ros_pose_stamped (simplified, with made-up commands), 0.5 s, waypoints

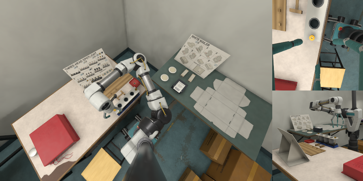R 340 8 244, 1 1 -100, -95 30 0, 89, tips 0 -51 199, 44 26 199, -44 26 200. Base. Camera 131 -44 987, 25 -25 -93, -70 -71 0
pose: {position: {x: 0.3399, y: 0.0080, z: 0.2435}, orientation: {x: -0.590, y: 0.807, z: 0.000, w: 0.004}}
gripper: {position: 0.0895}
thumb: {thumb_x: 0.0000, thumb_y: -0.0513, thumb_z: 0.1990}
index: {index_x: 0.0443, index_y: 0.0257, index_z: 0.1995}
middle: {middle_x: -0.0439, middle_y: 0.0255, middle_z: 0.1995}
base: {forward: 0.0000, left: 0.0000, turn_left: 0.000}

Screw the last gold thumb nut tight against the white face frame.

pose: {position: {x: 0.3374, y: 0.0084, z: 0.2485}, orientation: {x: -0.588, y: 0.809, z: 0.000, w: 0.001}}
gripper: {position: 0.0901}
thumb: {thumb_x: 0.0000, thumb_y: -0.0516, thumb_z: 0.1990}
index: {index_x: 0.0446, index_y: 0.0260, index_z: 0.1995}
middle: {middle_x: -0.0448, middle_y: 0.0262, middle_z: 0.1996}
base: {forward: -0.0001, left: 0.0005, turn_left: 0.000}
